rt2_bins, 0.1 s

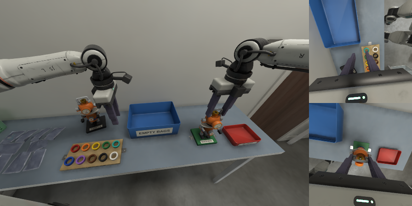R 535 -176 194, 0 1 -100, 34 -94 -1, 60. L 419 259 178, 0 0 -100, -94 -34 0, 40. Base. Head 13 40. Camera 153 19 529, 75 17 -64, 23 -97 0

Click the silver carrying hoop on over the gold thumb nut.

0 128 128 126 128 128 128 160 128 128 128 128 128 128 175 128 128 128 128 128
